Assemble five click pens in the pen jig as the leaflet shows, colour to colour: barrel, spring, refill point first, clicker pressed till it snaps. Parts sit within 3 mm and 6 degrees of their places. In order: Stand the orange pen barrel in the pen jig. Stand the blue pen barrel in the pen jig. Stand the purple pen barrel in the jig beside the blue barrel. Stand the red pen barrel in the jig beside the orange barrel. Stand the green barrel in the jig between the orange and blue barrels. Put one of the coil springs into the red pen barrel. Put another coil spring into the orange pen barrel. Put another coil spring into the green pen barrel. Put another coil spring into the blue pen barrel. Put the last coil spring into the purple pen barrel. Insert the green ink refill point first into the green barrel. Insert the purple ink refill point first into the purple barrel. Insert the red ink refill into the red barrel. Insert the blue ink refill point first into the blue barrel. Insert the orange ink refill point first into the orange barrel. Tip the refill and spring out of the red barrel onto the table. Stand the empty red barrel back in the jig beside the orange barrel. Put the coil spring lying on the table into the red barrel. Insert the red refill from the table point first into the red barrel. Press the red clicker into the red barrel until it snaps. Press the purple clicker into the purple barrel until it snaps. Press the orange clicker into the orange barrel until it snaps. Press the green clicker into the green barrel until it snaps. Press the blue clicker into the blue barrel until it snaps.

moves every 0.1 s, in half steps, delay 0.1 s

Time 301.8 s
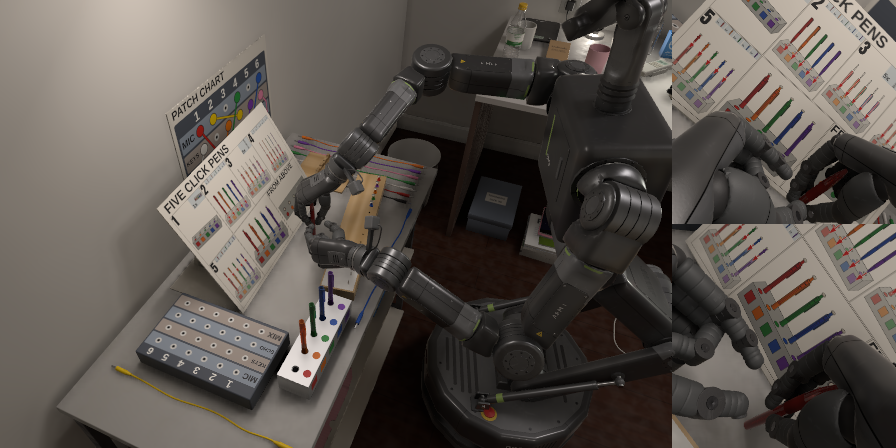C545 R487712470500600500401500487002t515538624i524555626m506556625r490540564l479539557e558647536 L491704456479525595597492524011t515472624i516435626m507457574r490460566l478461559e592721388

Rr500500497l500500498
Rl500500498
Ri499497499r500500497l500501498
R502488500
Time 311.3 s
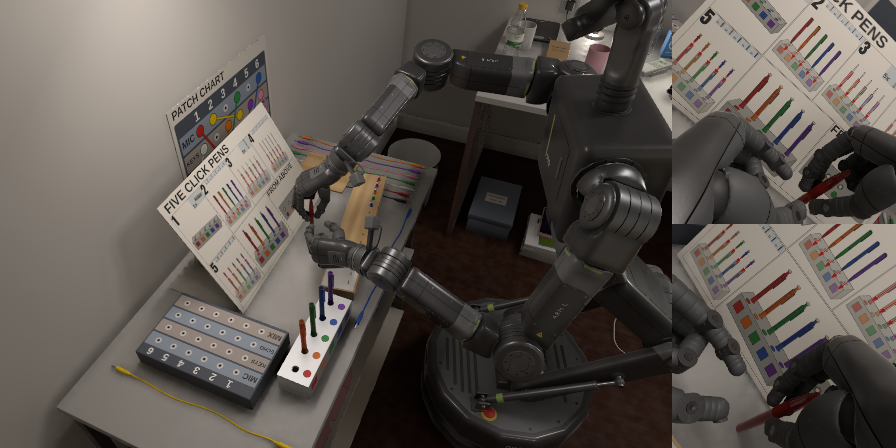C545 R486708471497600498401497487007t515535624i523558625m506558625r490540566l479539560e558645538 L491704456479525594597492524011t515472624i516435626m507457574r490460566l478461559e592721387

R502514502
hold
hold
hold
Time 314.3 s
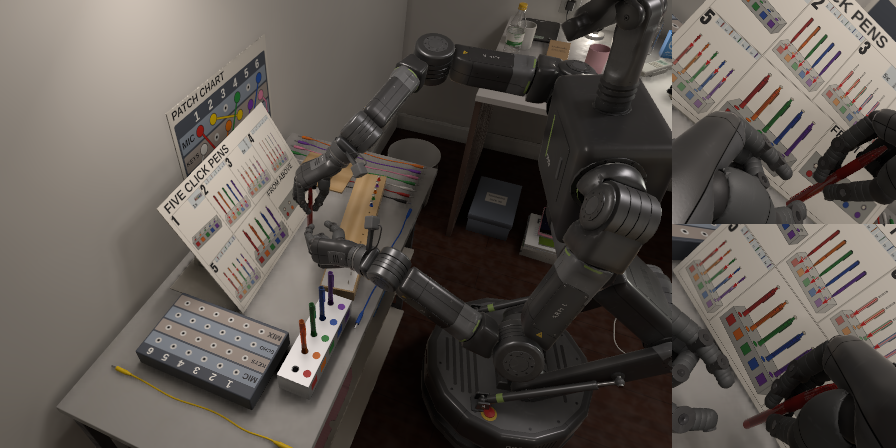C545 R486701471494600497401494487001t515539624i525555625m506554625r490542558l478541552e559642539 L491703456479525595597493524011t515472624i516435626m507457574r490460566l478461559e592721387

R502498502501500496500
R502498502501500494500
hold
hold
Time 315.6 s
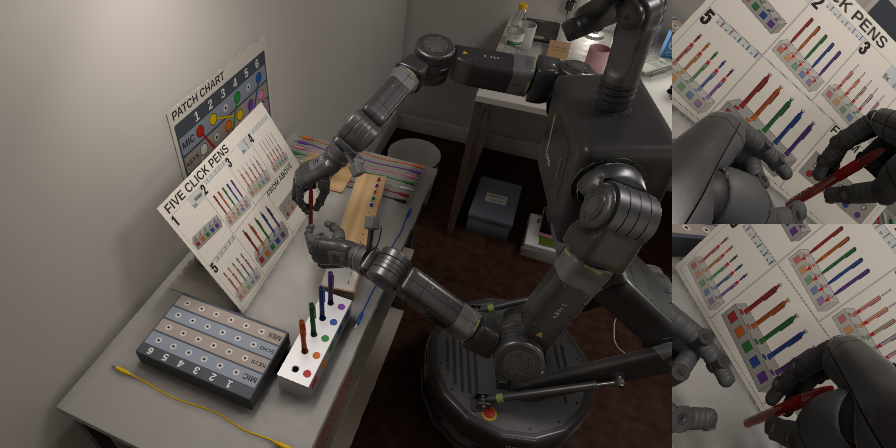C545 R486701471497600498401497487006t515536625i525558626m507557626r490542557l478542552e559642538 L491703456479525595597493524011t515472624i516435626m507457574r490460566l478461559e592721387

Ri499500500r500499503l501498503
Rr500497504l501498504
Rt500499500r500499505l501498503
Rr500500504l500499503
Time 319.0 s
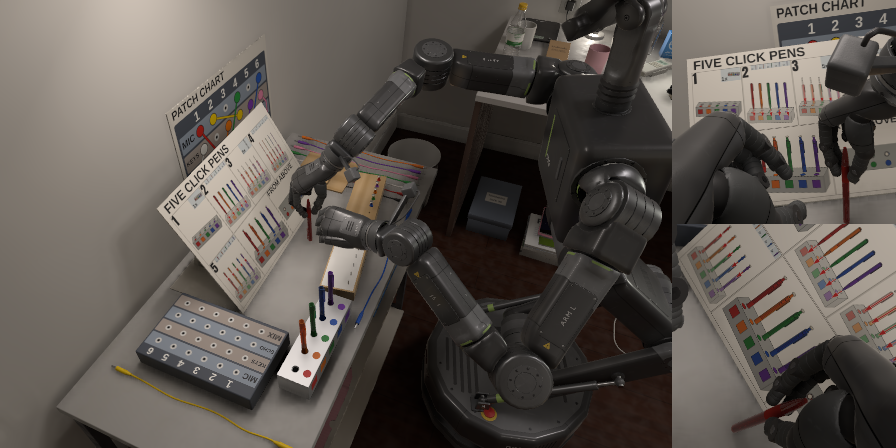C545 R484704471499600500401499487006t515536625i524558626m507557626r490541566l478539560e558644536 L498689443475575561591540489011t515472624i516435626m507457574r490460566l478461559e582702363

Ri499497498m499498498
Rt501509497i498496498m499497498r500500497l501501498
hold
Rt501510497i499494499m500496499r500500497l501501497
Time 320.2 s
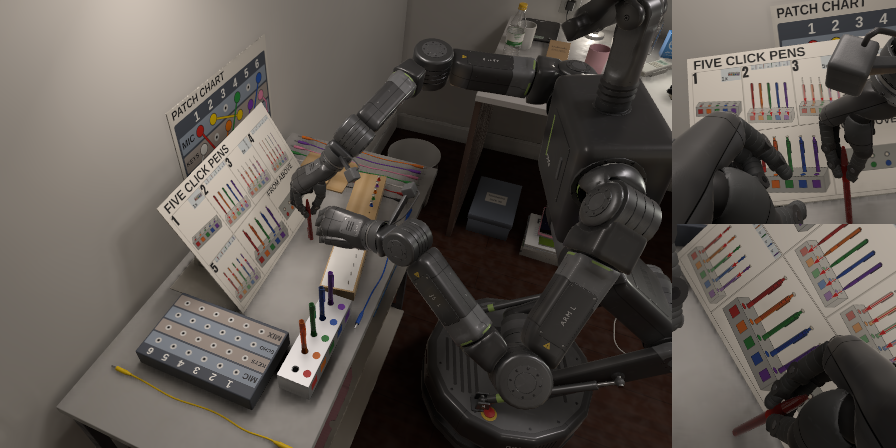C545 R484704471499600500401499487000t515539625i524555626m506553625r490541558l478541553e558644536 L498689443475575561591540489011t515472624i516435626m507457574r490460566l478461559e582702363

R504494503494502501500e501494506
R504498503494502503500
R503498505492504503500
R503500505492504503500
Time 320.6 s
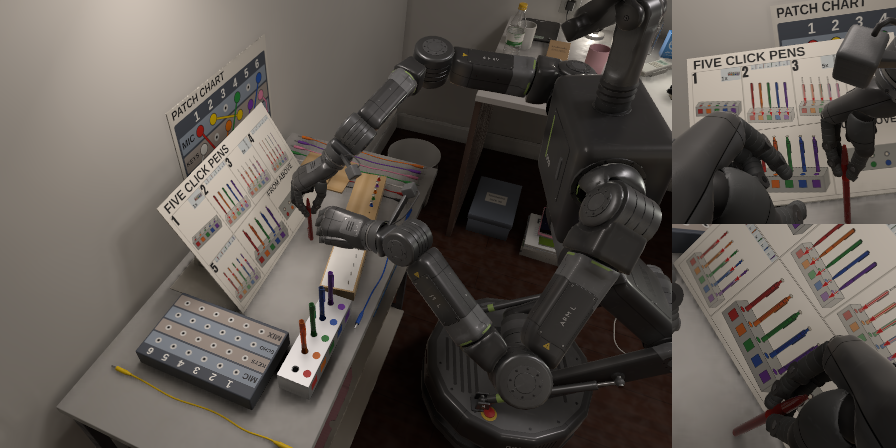C545 R485703471498600496401498488000t515539625i524555626m506553625r490542558l478542553e558643537 L498689443475575561591540489011t515472624i516435626m507457574r490460566l478461559e582702363

R506500503492502503500
R506500503492502503500
R506498503492502503500
R503500505492502503500
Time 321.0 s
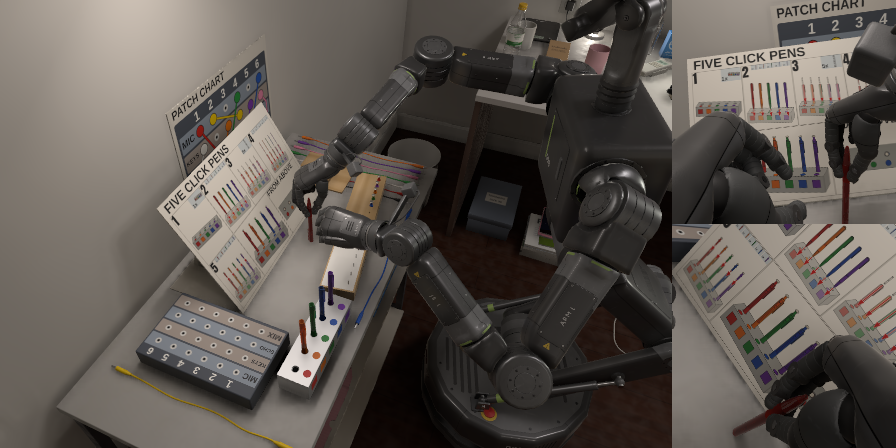C545 R485704471496599490401496490000t515539625i524555626m506553625r490542558l478542553e559644540 L498689443475575561591540489011t515472624i516435626m507457574r490460566l478461559e582702363

R504500503492502503500
R504500503492504503500
R504498503492504503500
R505500505492502501500
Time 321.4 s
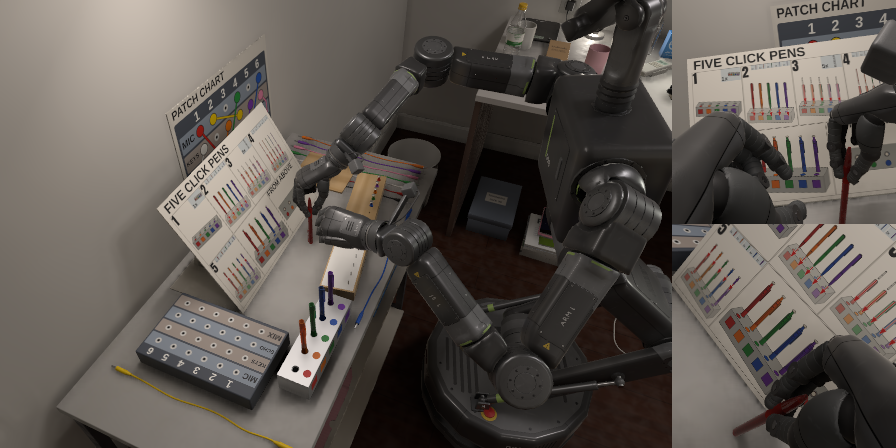C545 R485704471494599485401493493000t515539625i524555626m506553625r490542558l478542553e560645543 L498689443475575561591540489011t515472624i516435626m507457574r490460566l478461559e582702363

R506500503492502501500
R506500503492502503500
R504500503492502503500
R503500505492502503500
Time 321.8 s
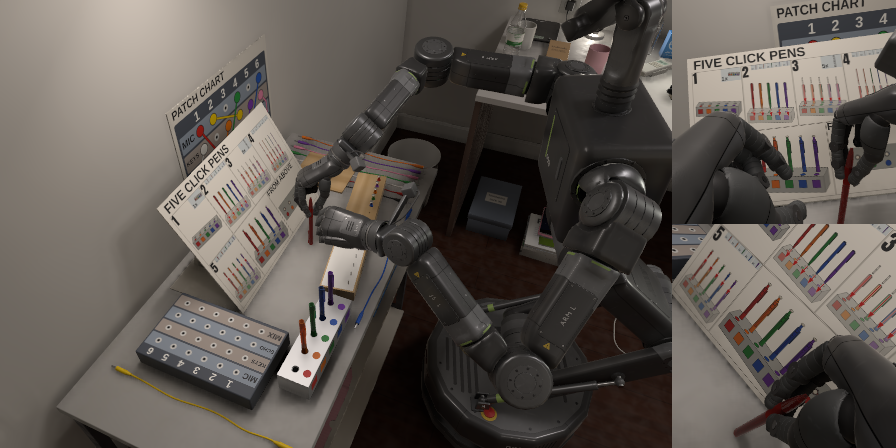C545 R486704471493598479401491495000t515539625i524555626m506553625r490542558l478542553e560647545 L498689443475575561591540489011t515472624i516435626m507457574r490460566l478461559e582702363

R504500503494504503500
R506500503492504503500
R506500503492502503500
R503502505492502503500
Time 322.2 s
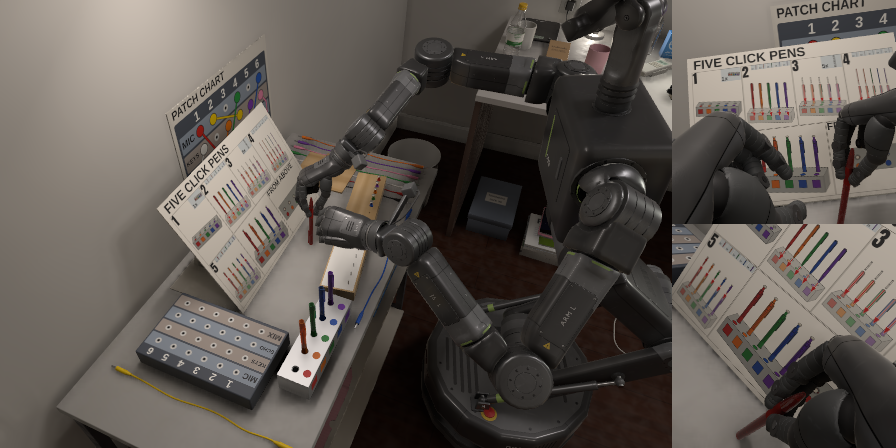C545 R486704471490596475401489497000t515539625i524555626m506553625r490542558l478542553e561648548 L498689443475575561591540489011t515472624i516435626m507457574r490460566l478461559e582702363

R504502503492502503500
R504502503492504503500
R506502503492504503500
R506502503492502501500
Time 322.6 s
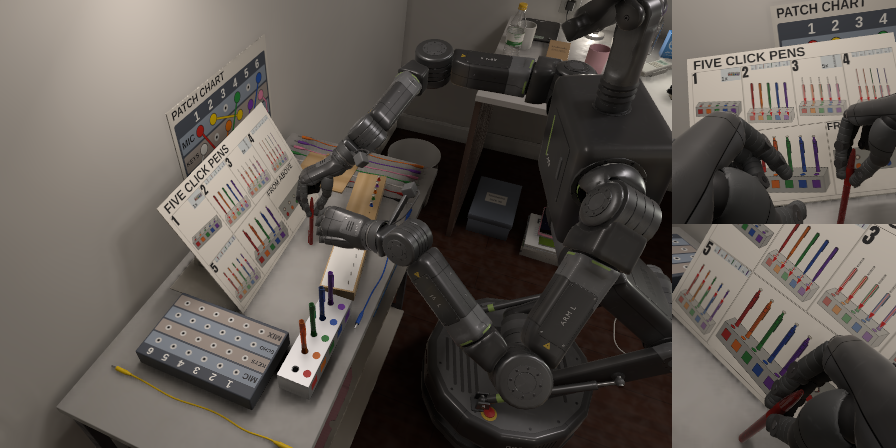C545 R486705471488594469401487500000t515539625i524555626m506553625r490542558l478542553e562650550 L498689443475575561591540489011t515472624i516435626m507457574r490460566l478461559e582702363

R504502503492502501500
R504504503492502503500
R504504503492502503500e505506509 L502498500
R506504501492502503500
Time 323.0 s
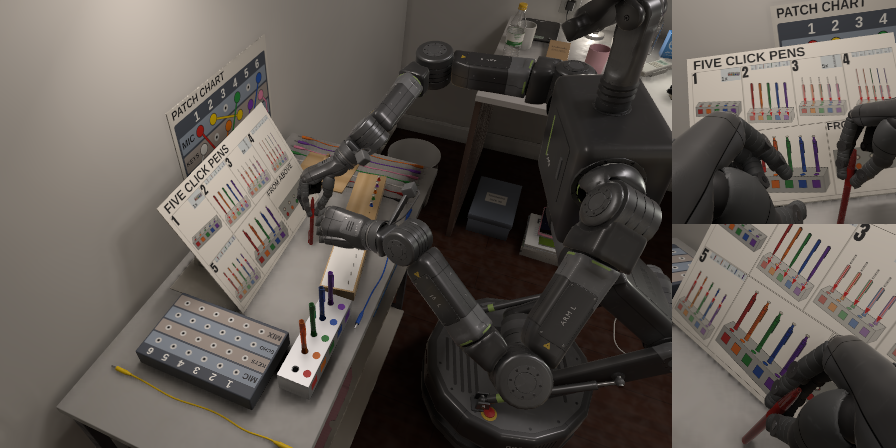C545 R487705472486592464401485502000t515539624i524555626m506553625r490542558l478542553e563652552 L498689443475575561591540489011t515472624i516435626m507457574r490460566l478461559e582702363

R506504501492502501500
R504504501492504501500
R504504503492504503500
R504506503492502503500
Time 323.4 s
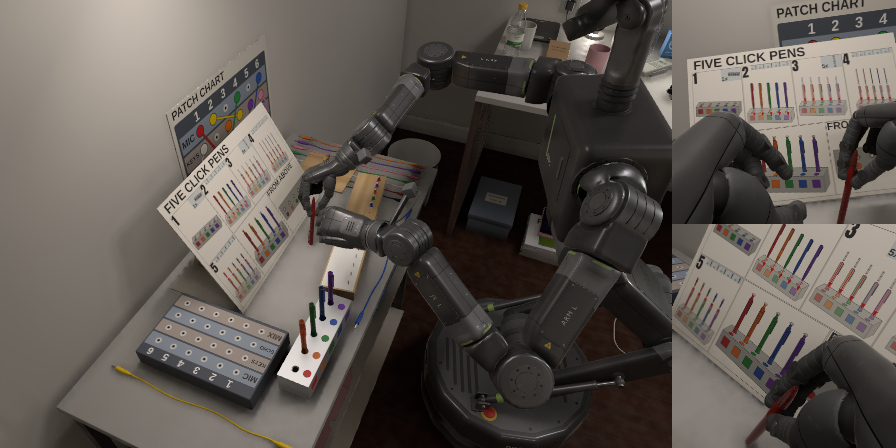C545 R487705472484590460401484505000t515539624i525556626m506553625r490542558l478542553e564654554 L498689443475575561591540489011t515472624i516435626m507457574r490460566l478461559e582702363

R506506503492502503500
R506506501492502501500
R504504499494502501500
R504504499496502501500
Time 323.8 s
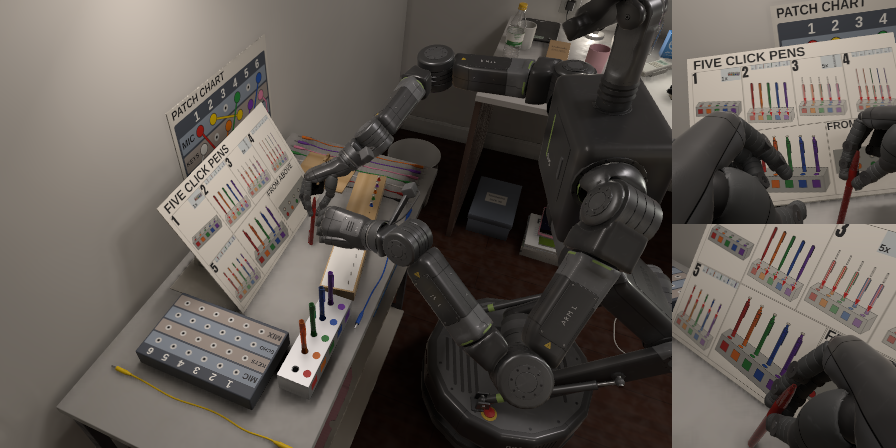C545 R488705472481587455402483507000t515539624i525556626m506553625r490542558l478542553e565657556 L498689443475575561591540489011t515472624i516435626m507457574r490460566l478461559e582702363

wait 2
R502504500
hold
R502504502
R503506506
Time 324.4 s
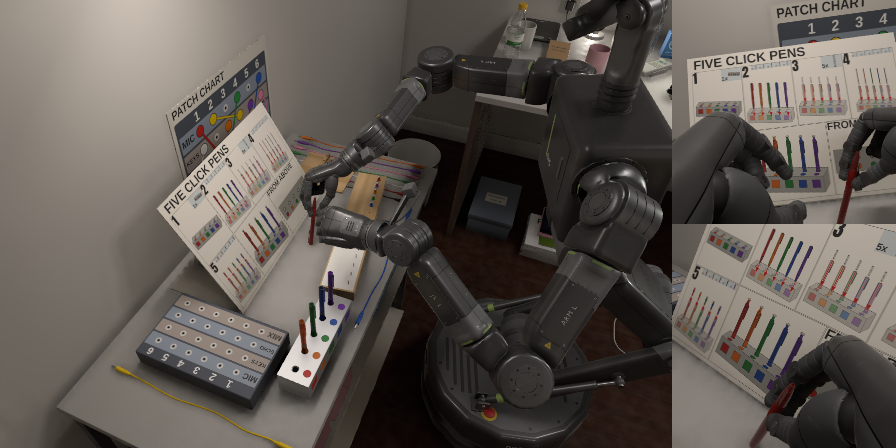C545 R488705472480587454402482508000t515539624i525556626m506553625r490542558l478542553e566658557 L498689443475575561591540489011t515472624i516435626m507457574r490460566l478461559e582702363

R507506511t500508498m500498500
R508508515
R510508517
R509510519
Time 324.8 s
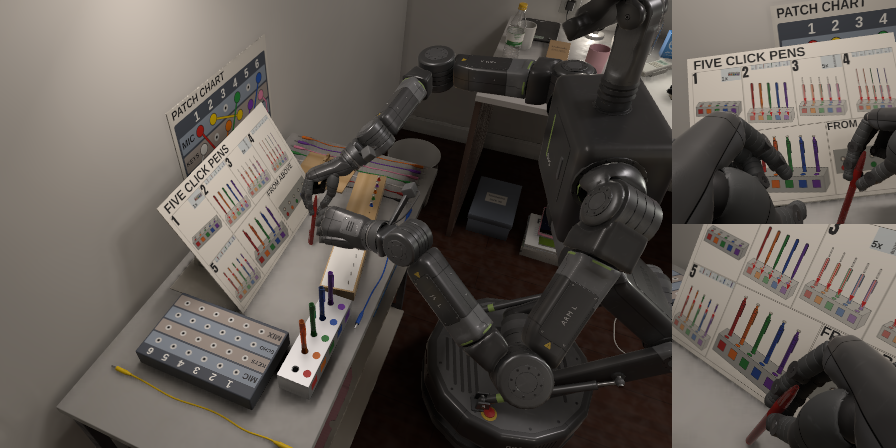C545 R488706474480587454402482509000t515539625i525556626m506554626r490542558l478542553e567658559 L498689443475575561591540489011t515472624i516435626m507457574r490460566l478461559e582702363

R507510519i498492497m500496498
R508510517
R506508515
R506508513
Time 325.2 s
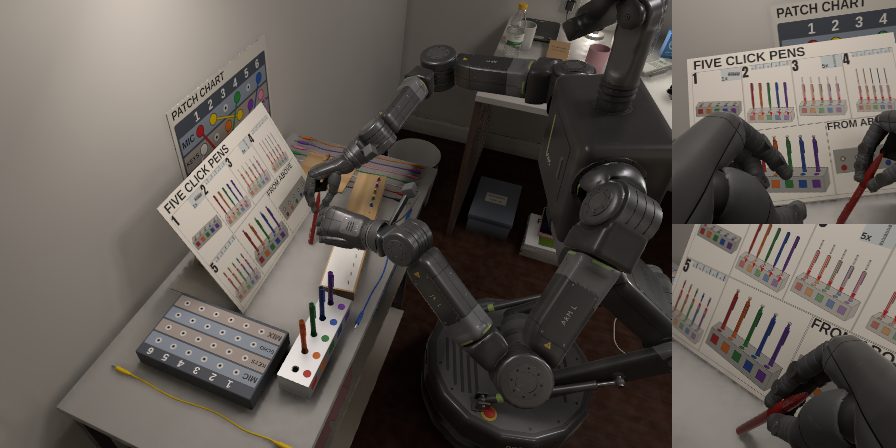C545 R490707477480587454402482509000t514540625i525555626m506552625r490542558l478542553e569659562 L498689443475575561591540489011t515472624i516435626m507457574r490460566l478461559e582702363

R505506509
hold
hold
hold
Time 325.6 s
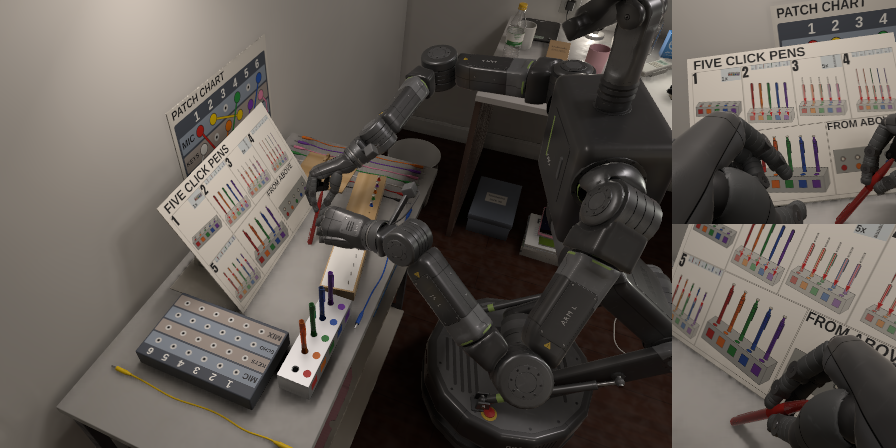C545 R490708479480587454402482508000t514539625i525555626m506552625r490542558l478542553e570660563 L498689443475575561591540489011t515472624i516435626m507457574r490460566l478461559e582702363

R502494500
R502490500
R502488500t503508497m500498499
R502486500e498486500
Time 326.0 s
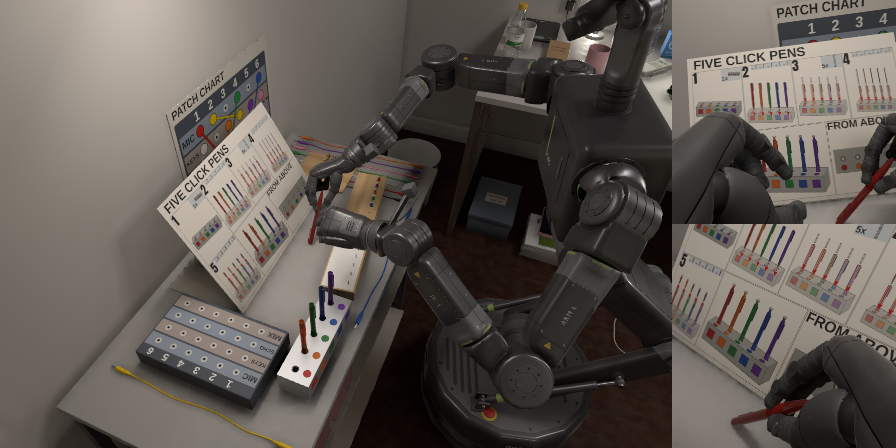C545 R490708479480587454402482508000t514539625i525555626m506553625r490542558l478542553e570659563 L498689443475575561591540489011t515472624i516435626m507457574r490460566l478461559e582702363

R502482498
R503480496
R501480496
R501482496
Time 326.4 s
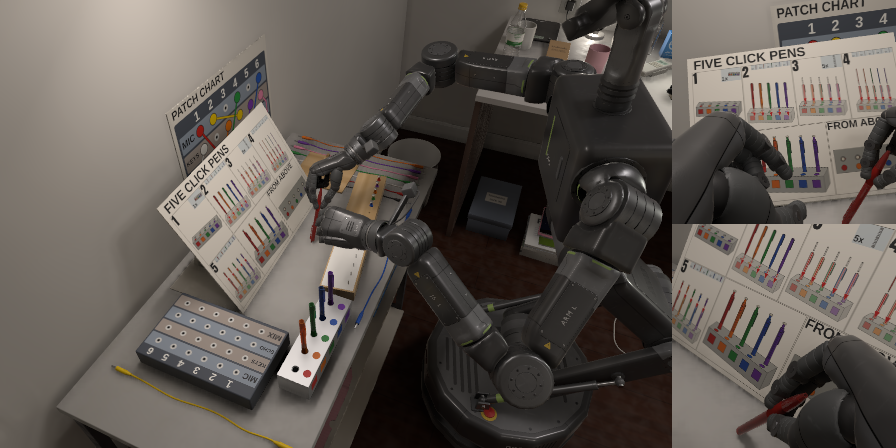C545 R490705479480587454402482508000t514539624i525555626m506553625r490542558l478542553e569657563 L498689443475575561591540489011t515472624i516435626m507457574r490460566l478461559e582702363

R503482496
R503482496
R503482496
R503484496
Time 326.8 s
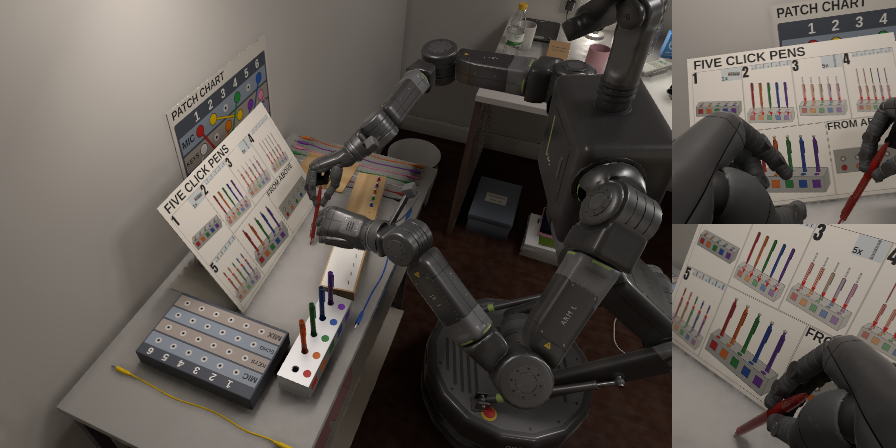C545 R490702478480587454402482508000t514539624i525555626m506553625r490542558l478542553e569655563 L498689443475575561591540489011t515472624i516435626m507457574r490460566l478461559e582702363

R502488498
hold
hold
hold
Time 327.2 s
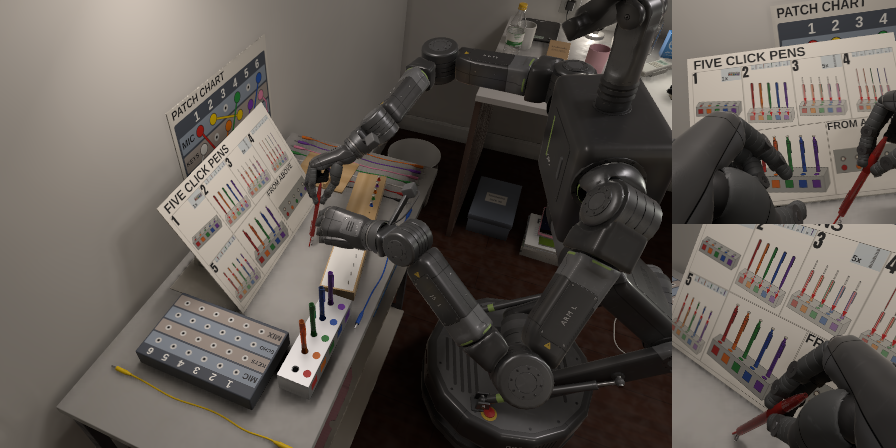C545 R490700477480587454402482508000t514539624i525555626m506553625r490542558l478542553e569654562 L498689443475575561591540489011t515472624i516435626m507457574r490460566l478461559e582702363

R503498505
R505496509
R507494511
R507492511
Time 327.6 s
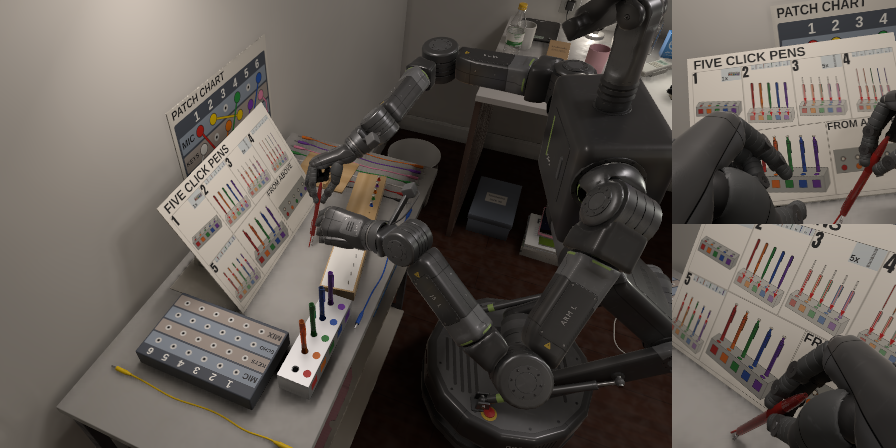C545 R490700478480587454402482508000t514539624i525555626m506553625r490542558l478542553e569654563 L498689443475575561591540489011t515472624i516435626m507457574r490460566l478461559e582702363

R505490509
R503490506
R503490505
R503490505t504508498
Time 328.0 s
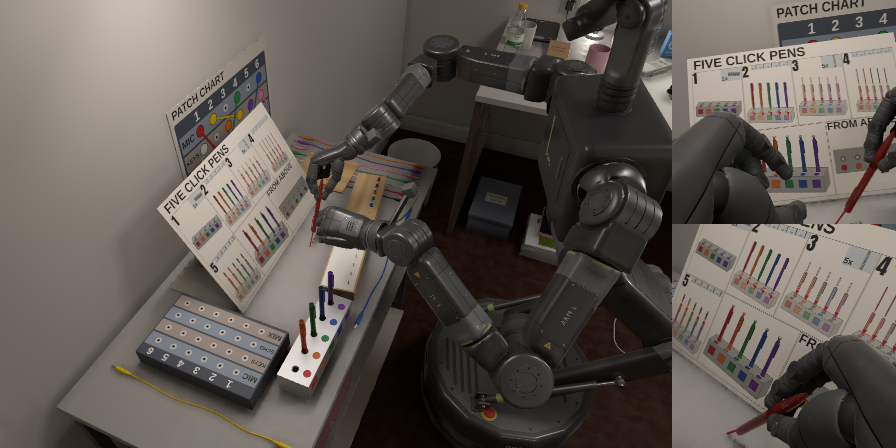C545 R491698479480587454402482508000t514539624i525555626m506553625r490542558l478542553e570653564 L498689443475575561591540489011t515472624i516435626m507457574r490460566l478461559e582702363

hold
hold
hold
R502498498496500499500
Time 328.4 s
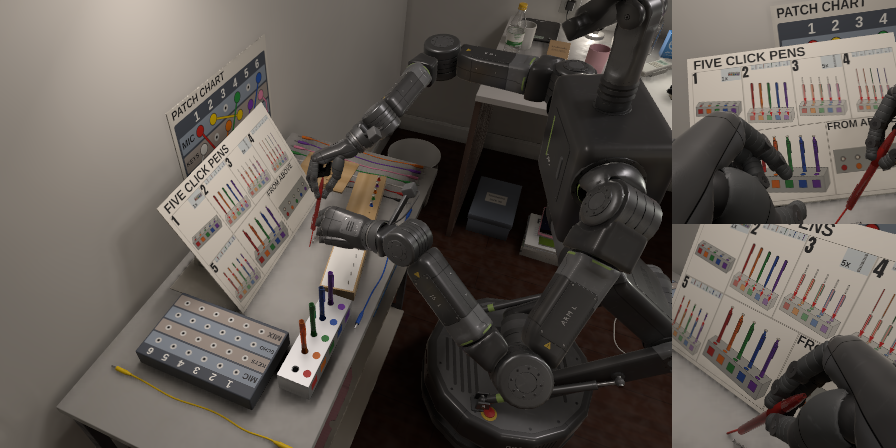C545 R491698480480587454402482508000t515539625i525555626m506552625r490542558l478542553e570653565 L498689443475575561591540489011t515472624i516435626m507457574r490460566l478461559e582702363

R503500496494502501500
R501504494492502501500
R503504492492502501500
R503504494492502501500
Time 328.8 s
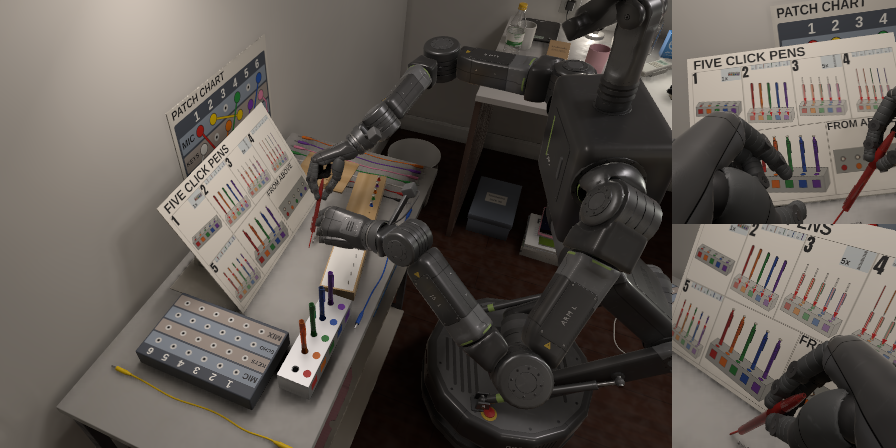C545 R491698479480585451402483510000t516539625i525555626m506552625r490542558l478542553e570655565 L498689443475575561591540489011t515472624i516435626m507457574r490460566l478461559e582702363

R503504494492502503500e500510500
R501504494492504503500
R501504494494504501500
R503502492494502501500
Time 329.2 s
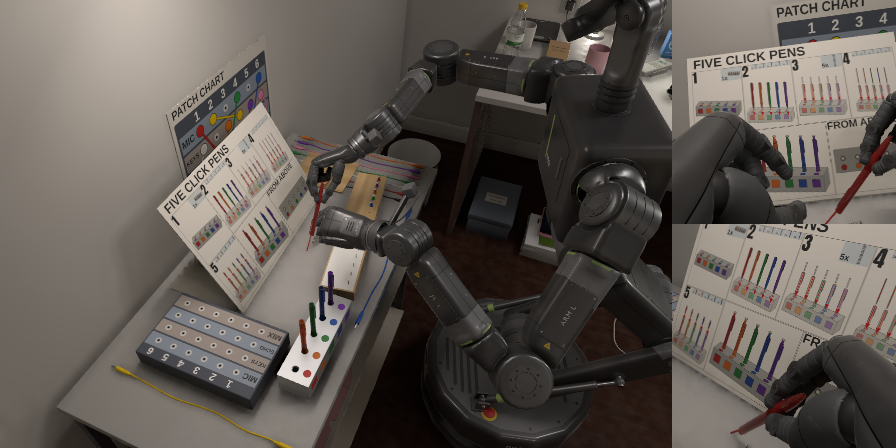C545 R491699477478582447403482513000t516539625i525555626m506552625r490542558l478542553e570657565 L498689443475575561591540489011t515472624i516435626m507457574r490460566l478461559e582702363

R503502494492502501500t502509497
R503504494492502501500
R503504494492502501500
R501504494492502503500
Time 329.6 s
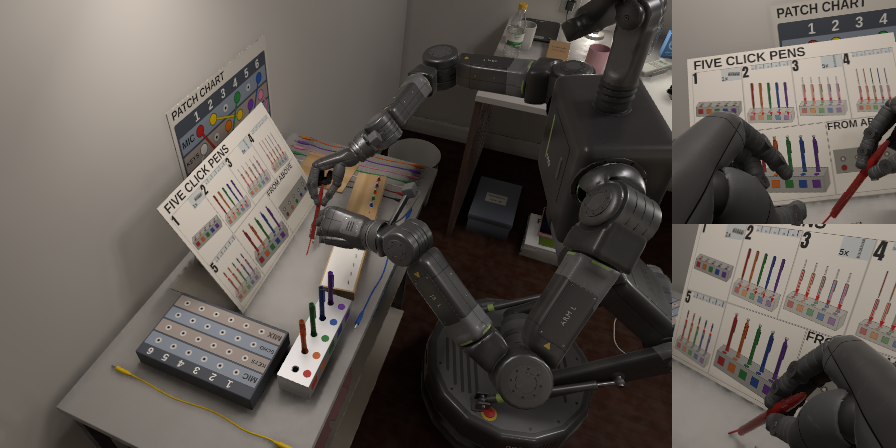C545 R491700476477579443403482515000t515539624i525555626m506552625r490542558l478542553e571660565 L498689443475575561591540489011t515472624i516435626m507457574r490460566l478461559e582702363

R503504492492502503500
R503504494494502501500
R503502494494502501500
R501504494492502501500
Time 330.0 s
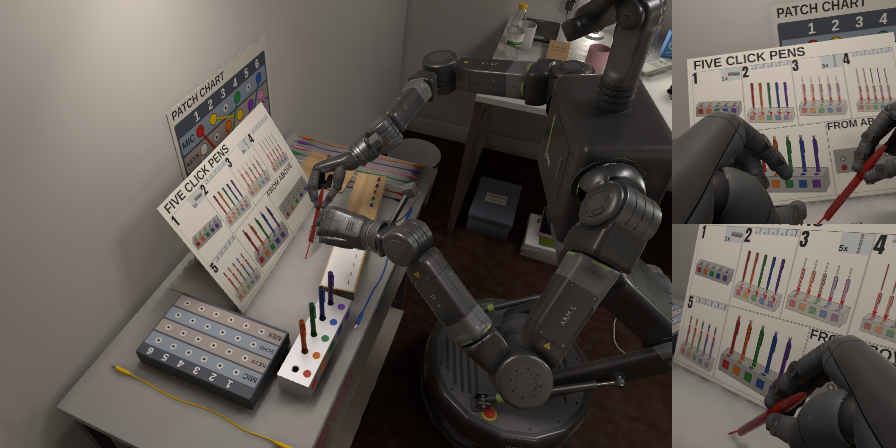C545 R491701474475576440403482518000t515539624i525555626m506552625r490542558l478542553e571664565 L498689443475575561591540489011t515472624i516435626m507457574r490460566l478461559e582702363

R501504494492504501500
R501502494492504503500
R503502494492502503500
R503504494492502501500
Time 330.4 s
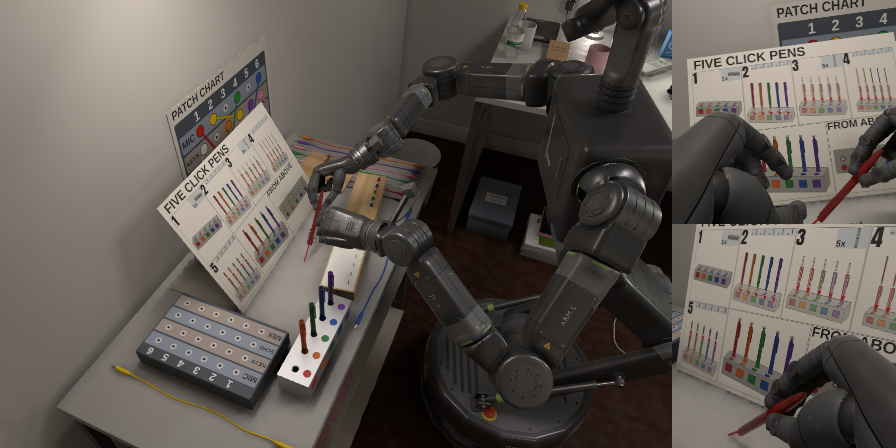C545 R491702473473572436404482521000t515539624i525555626m506552625r490542558l478542553e572667564 L498689443475575561591540489011t515472624i516435626m507457574r490460566l478461559e582702363

R503504494494502501500
R501502492494502501500
R503504492492502501500
R503504494492502501500
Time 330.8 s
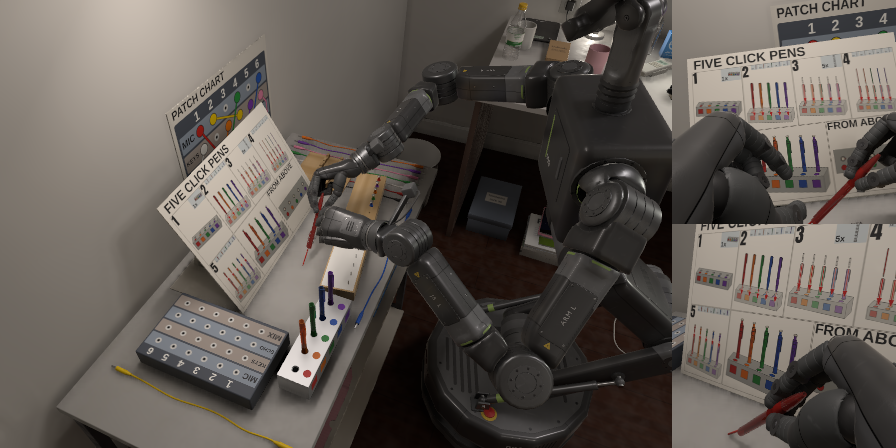C545 R491703471472569433404482523000t515539624i525555626m506552625r490542558l478542553e572671563 L498689443475575561591540489011t515472624i516435626m507457574r490460566l478461559e582702363

R503504494492502503500
R501502494492504503500
R501504494492504501500
R501504494494502501500
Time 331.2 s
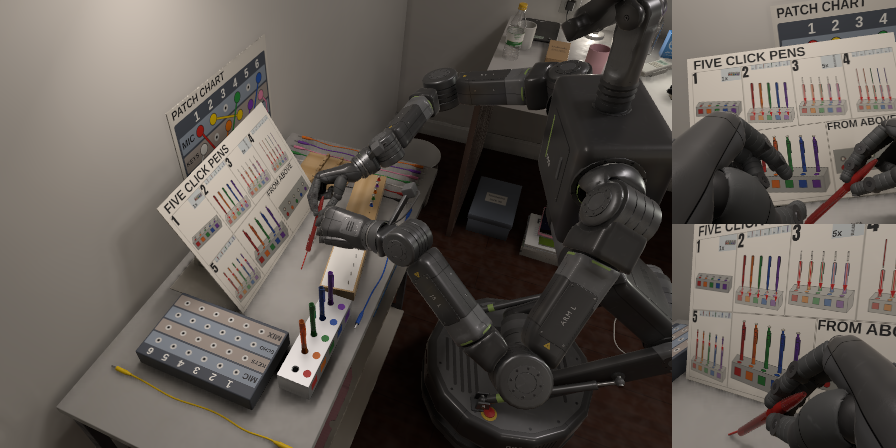C545 R491704469470565430405483525000t515539624i525555626m506552625r490542558l478542553e573675562 L498689443475575561591540489011t515472624i516435626m507457574r490460566l478461559e582702363

R503504494494502501500
R503504494492502503500
R503502494492502503500
R503504494492502501500
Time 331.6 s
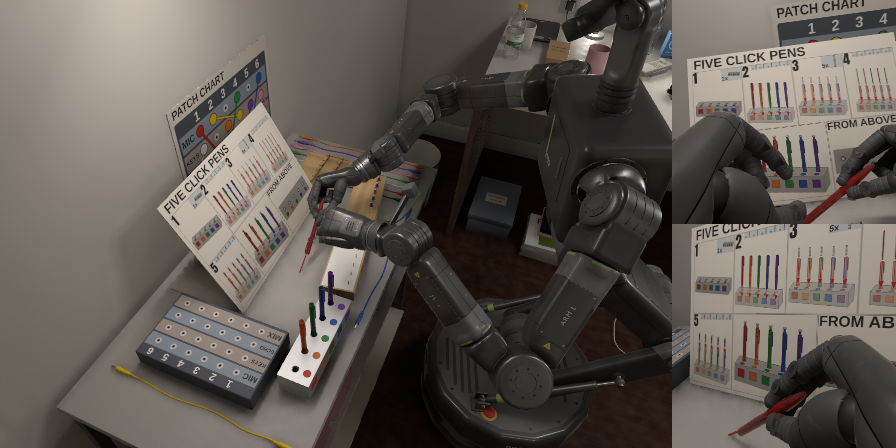C545 R491705468468561428405483527000t515539624i525555626m506552625r490542558l478542553e574679561 L498689443475575561591540489011t515472624i516435626m507457574r490460566l478461559e582702363

R501502494492502501500t501508497
R501504494494502501500
R501502494494502501500e503508494
hold
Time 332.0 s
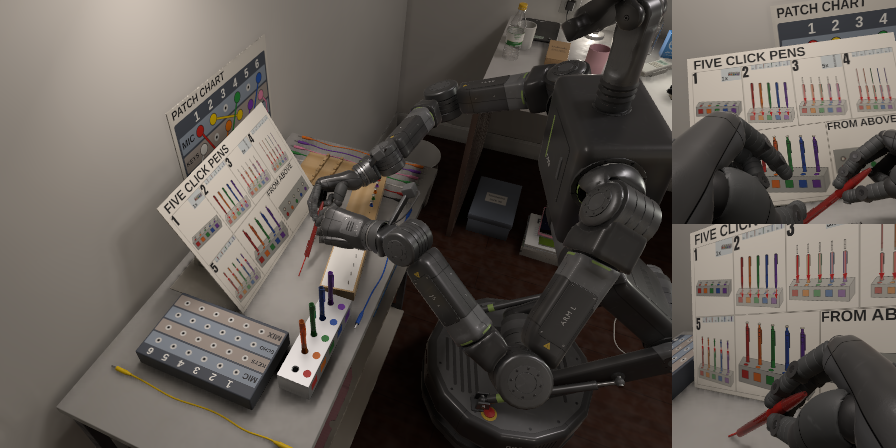C545 R491706467467557425406484530000t515539624i525555626m506552625r490542558l478542553e575683560 L498689443475575561591540489011t515472624i516435626m507457574r490460566l478461559e582702363

hold
hold
hold
R504498503500502502500
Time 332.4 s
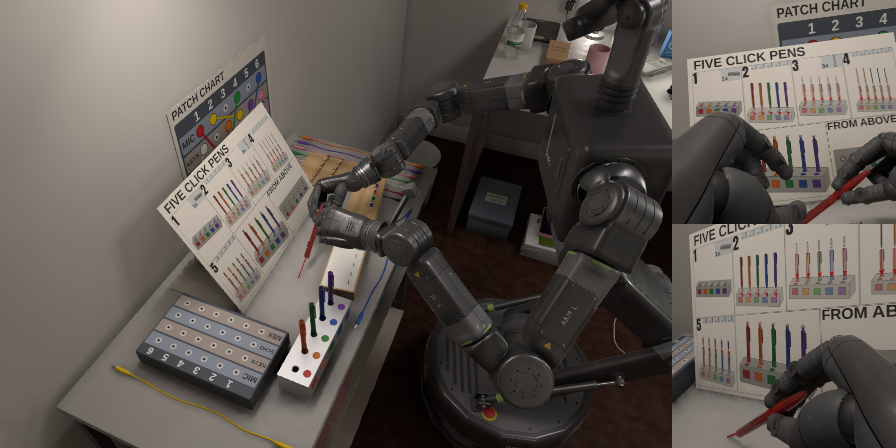C545 R491707466466556424406484530000t515539624i525555626m506552625r490542558l478542553e575683559 L498689443475575561591540489011t515472624i516435626m507457574r490460566l478461559e582702363

R505498505
R507498507498502502500
R505496507
R505498507498500502500
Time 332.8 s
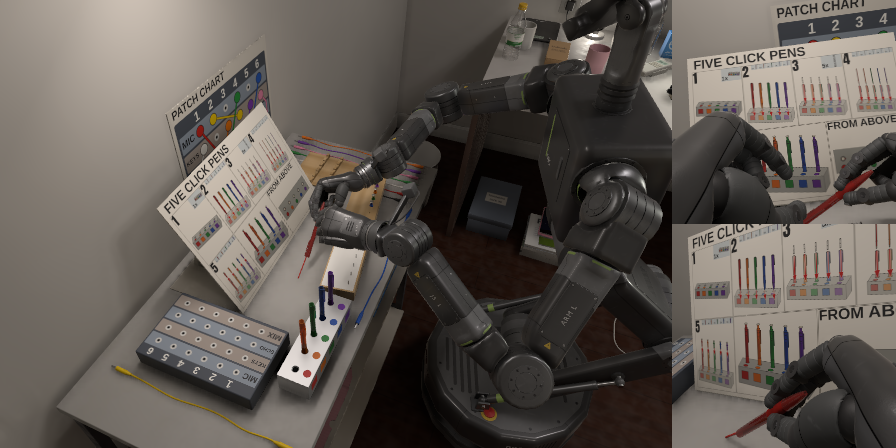C545 R491706467465555424406484531000t515539624i525555626m506552625r490542558l478542553e576684560 L498689443475575561591540489011t515472624i516435626m507457574r490460566l478461559e582702363

R505498507499500504500
R505498507499502504500
R505498507498502502500
R505498507498502502500
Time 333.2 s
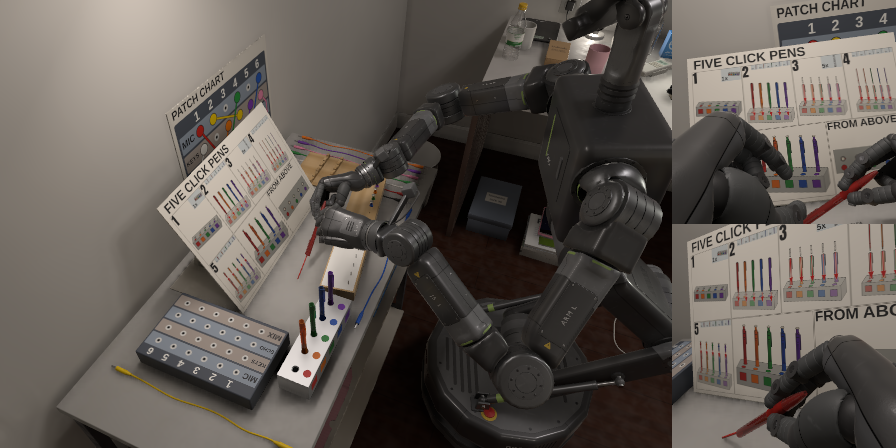C545 R492706468463554424407482532000t515539624i525555626m506552625r490542558l478542553e578685561 L498689443475575561591540489011t515472624i516435626m507457574r490460566l478461559e582702363

R505498505498500502500
R505498505498500502500
R505498505498502502500t503508498
R505498507
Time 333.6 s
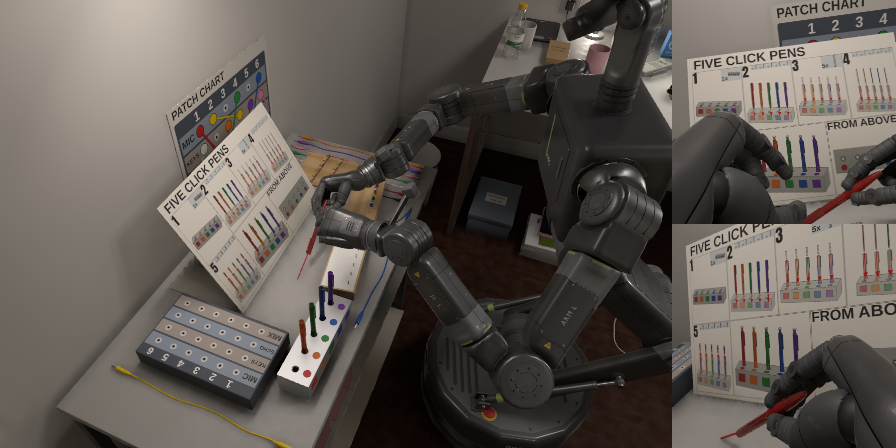C545 R492706469463553424407482533000t515539624i525555626m506552625r490542558l478542553e579687561 L498689443475575561591540489011t515472624i516435626m507457574r490460566l478461559e582702363

R505498507497502504500
R505498507
R507498505
R505496507498500502500
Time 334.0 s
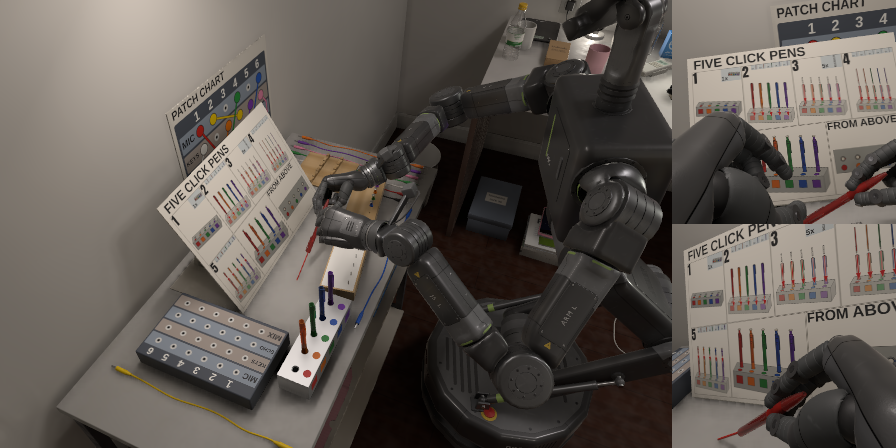C545 R493707470461551423408481534000t515539624i525555626m506552625r490542558l478542553e581689562 L498689443475575561591540489011t515472624i516435626m507457574r490460566l478461559e582702363

R505498507
R505500509498500502500
R505500509498500502500
R507500509498500502500
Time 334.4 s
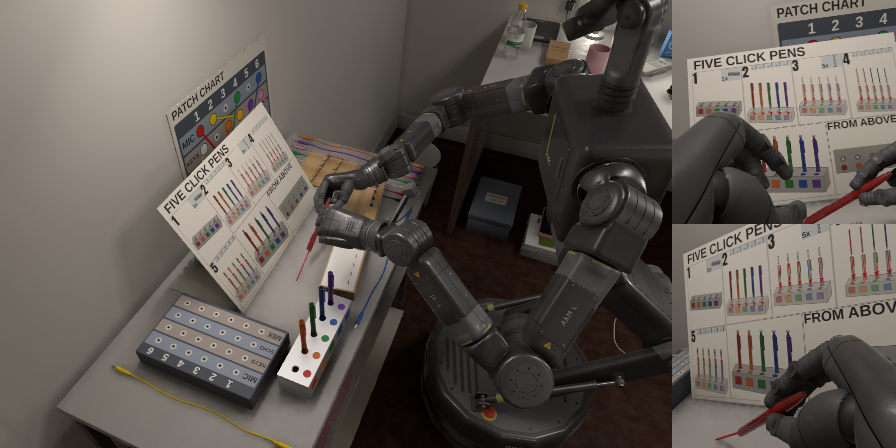C545 R494707471460550423408480534000t515539624i525555626m506552625r490542558l478542553e582689563 L498689443475575561591540489011t515472624i516435626m507457574r490460566l478461559e582702363

R507500509498500502500
R505500509498500502500
R505500509498500502500
R505500509496500501500
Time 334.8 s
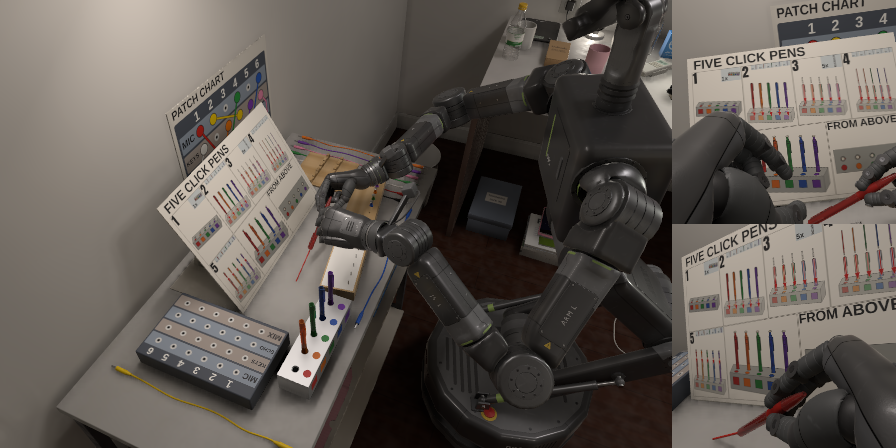C545 R495707473460548422408480535000t515539624i525555626m506552625r490542558l478542553e584691564 L498689443475575561591540489011t515472624i516435626m507457574r490460566l478461559e582702363

R507500511
R507500511498500502500
R507500511498500502500
R507502511
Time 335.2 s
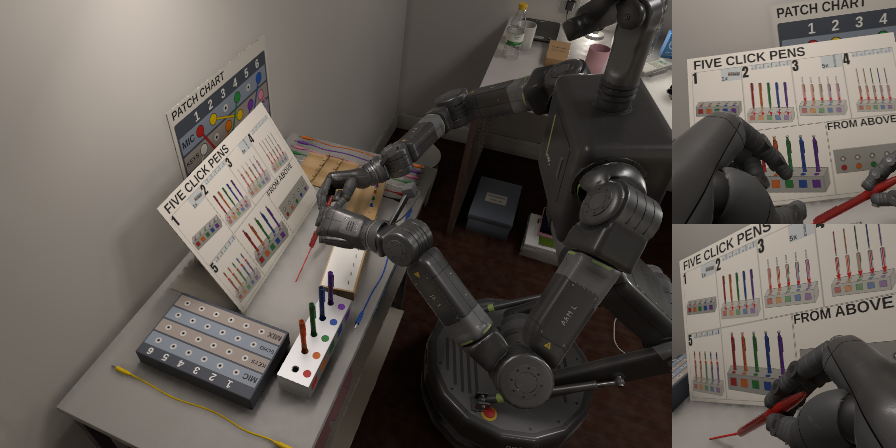C545 R495707475459547421409480535000t515539624i525555626m506552625r490542558l478542553e586692565 L498689443475575561591540489011t515472624i516435626m507457574r490460566l478461559e582702363

R506504513498500502500
R508504515
R508506515
R508506515e509498511
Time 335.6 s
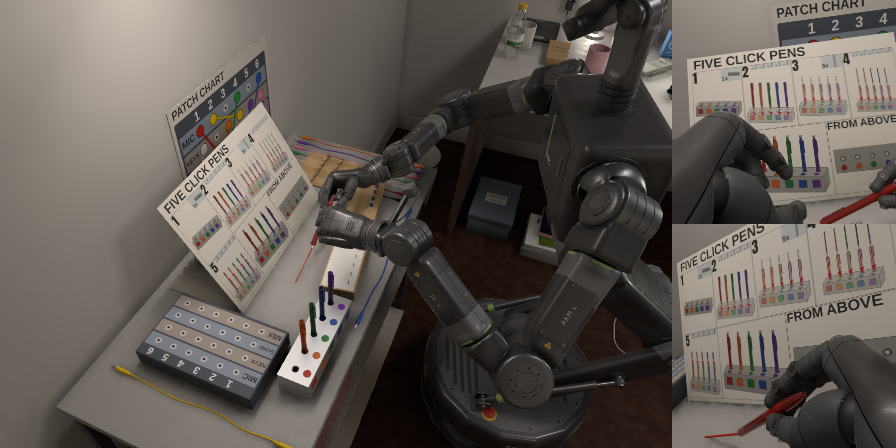C545 R496709477459545421409479535000t515539624i525555626m506552625r490542558l478542553e588693567 L498689443475575561591540489011t515472624i516435626m507457574r490460566l478461559e582702363

R506508513498500500500
R506506513
R506508513
R506508513
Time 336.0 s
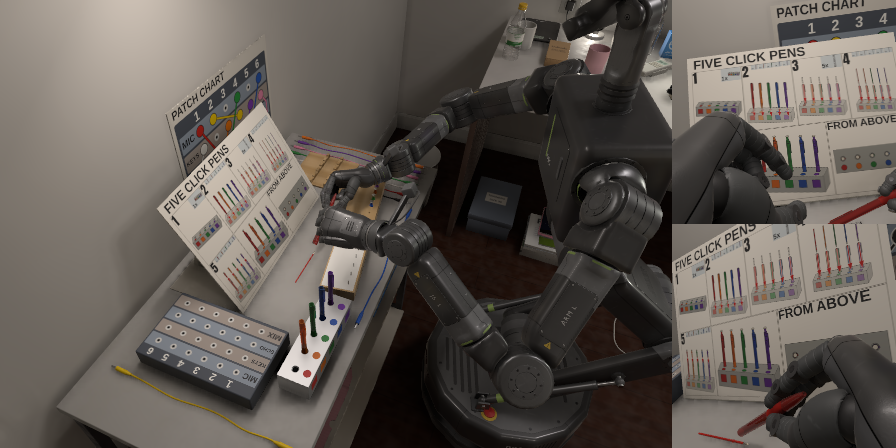C545 R498710480459545420409480536000t515539624i525555626m506552625r490542558l478542553e590693569 L498689443475575561591540489011t515472624i516435626m507457574r490460566l478461559e582702363

R507510511
R507510511
R506508513
R508506515
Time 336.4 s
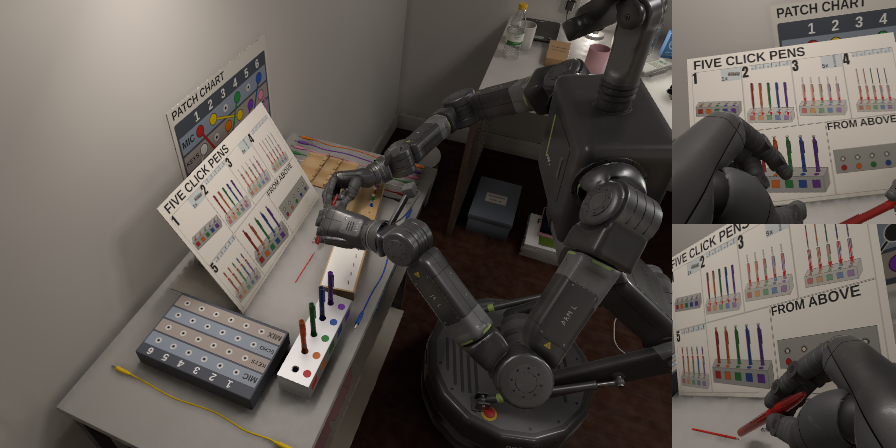C545 R498713482459545420409480536000t515539624i525555626m506552625r490542558l478542553e592695570 L498689443475575561591540489011t515472624i516435626m507457574r490460566l478461559e582702363

R508504515
R508502513
R508498513
hold
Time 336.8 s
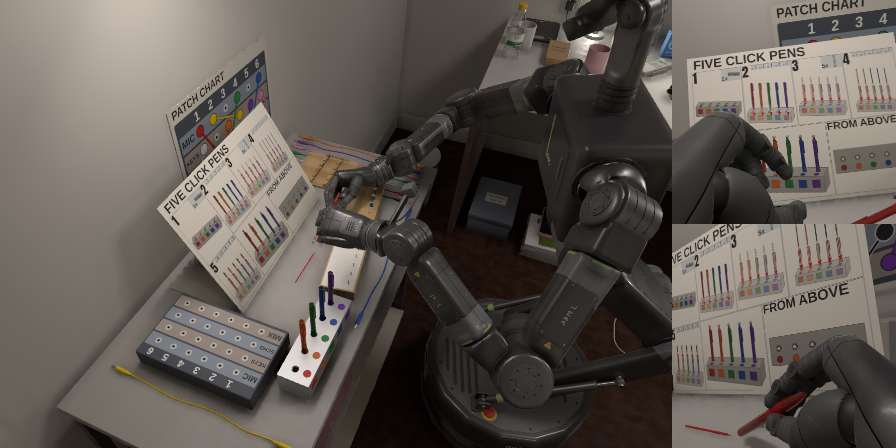C545 R500714485459545420409480536000t515539624i525555626m506552625r490542558l478542553e595695571 L498689443475575561591540489011t515472624i516435626m507457574r490460566l478461559e582702363

R503496505
hold
hold
R502480500
R500462498 L501500504
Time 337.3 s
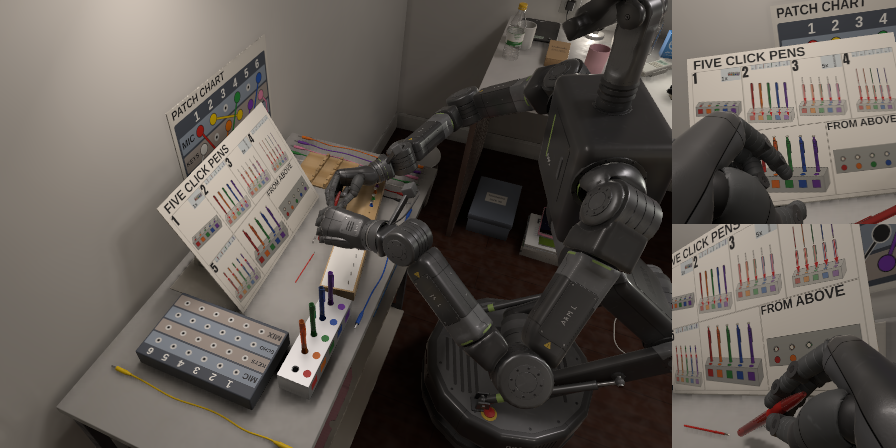C545 R500714486459545420409480536000t515539624i525555626m506552625r490542558l478542553e595695572 L498689443475575561591540489011t515472624i516435626m507457574r490460566l478461559e582702363

R493448489500498498500e471460508 L501508520502498502500
R488450482501496496500e461454503 L499518540501496504500
R485456478501496496500e462458497 L496528560503494508500
R487466480501496496500 L494534570503494510500
